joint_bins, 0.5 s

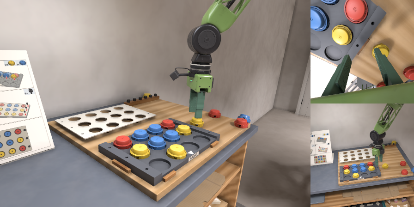R joints -7 57 91 0 32 -6, 940 117 80, 0 0 -100, 23 -97 0, 54. Torso joints 783. Base. Camera 1021 793 301, 8 -96 -28, -99 -10 5

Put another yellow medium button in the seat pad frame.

139 129 139 128 116 117 131 128 128 128 128
